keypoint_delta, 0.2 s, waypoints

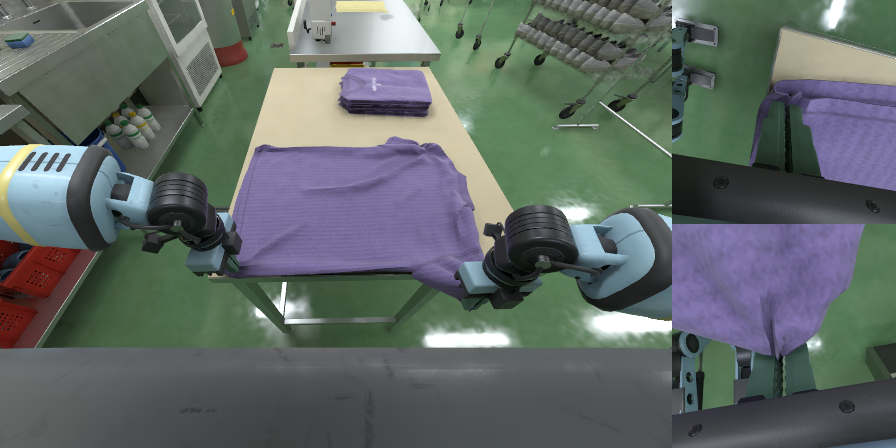R 274 473 134, 0 99 -13, 100 1 4, 5. L -228 466 213, 0 100 -1, -3 1 100, 2. Base. Head 0 55. Camera 1289, 0 82 57, 100 0 0

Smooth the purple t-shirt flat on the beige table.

R493494493506497483496497482 L499500494500499505500499496
